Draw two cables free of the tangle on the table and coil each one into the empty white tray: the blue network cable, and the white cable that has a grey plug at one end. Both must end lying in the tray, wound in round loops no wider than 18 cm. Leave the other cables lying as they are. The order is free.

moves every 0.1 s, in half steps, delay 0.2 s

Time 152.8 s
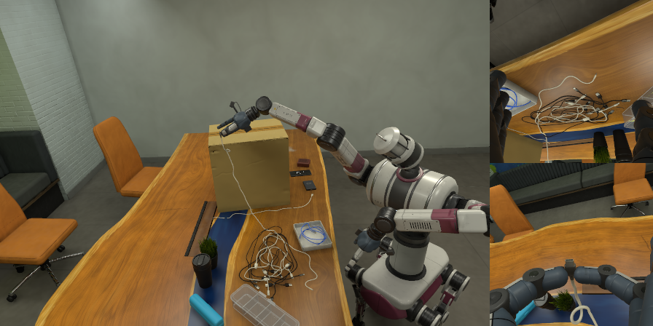C527 R462637593412545487498523597005t500487629i523586642m500510630r477587641e581642572 L591737495467591524441500419126t500576645i523426647m500426647r477426647e676662443

hold
hold
hold
hold
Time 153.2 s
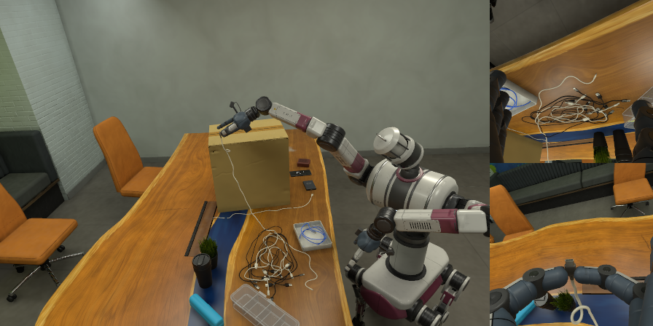C527 R462637592412545488498523597005t500487629i523586642m500510630r477587641e581642572 L590737495467591524441500419126t500576645i523426647m500426647r477426647e676662443

hold
hold
Re486514489
Re473530479
Re467538476
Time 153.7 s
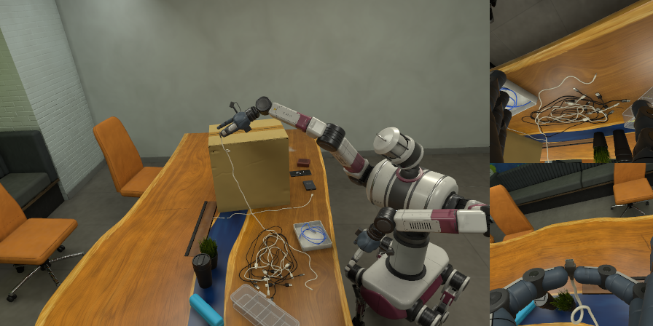C527 R462637592412545488498523597005t500487629i523586642m500510630r477587641e581642572 L590737495467591524441500419126t500576645i523426647m500426647r477426647e676662443

Re465540480
Re465542484
Re464540490
Re462542494
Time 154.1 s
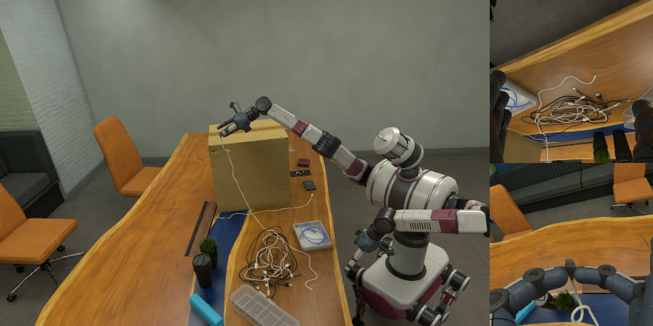C527 R462637592412545488498523597005t500487629i523586642m500510630r477587641e575650568 L590737495467591524441500419126t500576645i523426647m500426647r477426647e676662443

R502498492500498500500e474530495
R507494480500494500500e494514494
R514486463502490502500
R521478445502488506500
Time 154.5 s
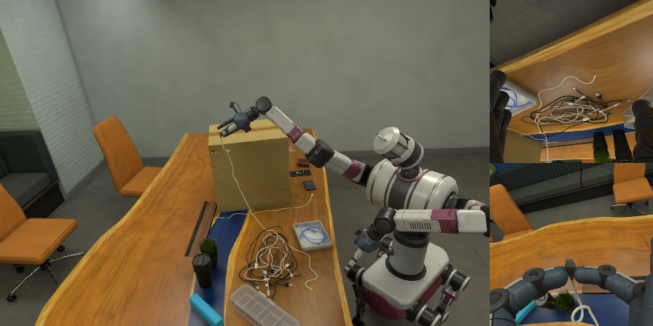C527 R462637592412546487498523597005t500487629i523586642m500510630r477587641e568658566 L590737495467591524441500419126t500576645i523426647m500426647r477426647e676662443

R525474437502486506500
R527474435502486504500
R527474435502486504500
R531472437502486506500
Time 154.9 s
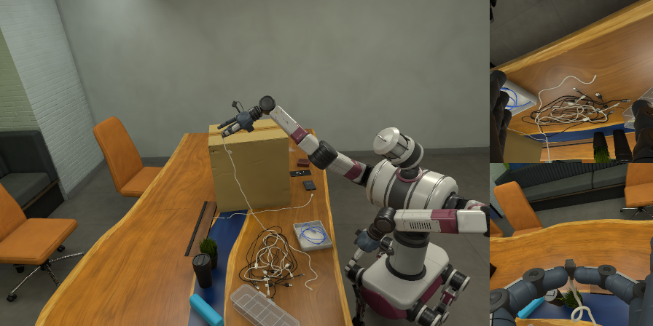C527 R466632581412543481489521597005t500487629i523586642m500510630r477587641e571657562 L590737495467591524441500419126t500576645i523426647m500426647r477426647e676662443

R533470441502486506500
R537468444502488508500
R539468446500488508500e523498477
R541468446498488508500e519504477
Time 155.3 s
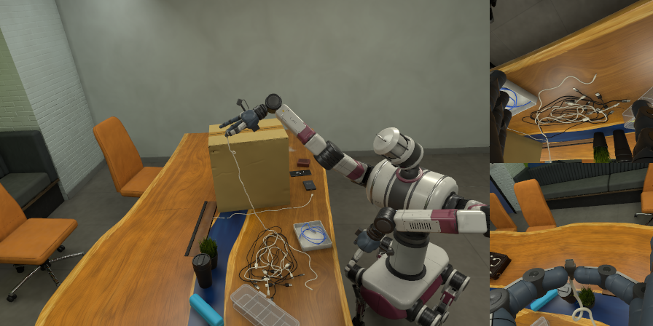C527 R472626567413540472478519596005t500487629i523586642m500510630r477587641e577656557 L590737495467591524441500419126t500576645i523426647m500426647r477426647e676662443

R538468448500488506500e525500481
R540464450500488508500
R540466456500488506500
R532476465500492504500
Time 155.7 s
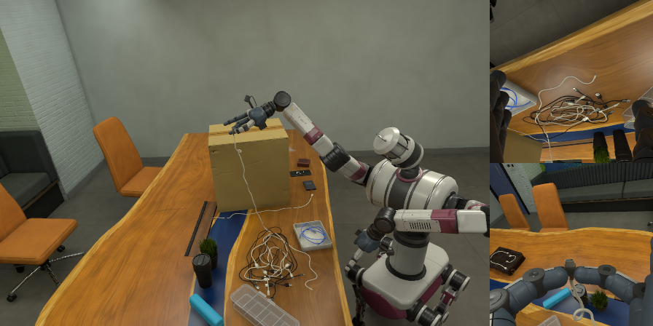C527 R480620555413535465469518594005t500487629i523586642m500510630r477587641e582656552 L590737495467591524441500419126t500576645i523426647m500426647r477426647e676661443

R517488479500494504500
R506494490
hold
hold
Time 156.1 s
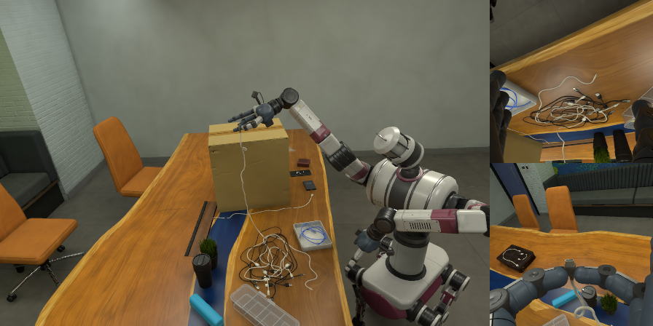C527 R487614548414531459463517591005t500487629i523586642m500510630r477587641e587654550 L590737495467591524441500419126t500576645i523426647m500426647r477426647e676661443

hold
hold
hold
hold
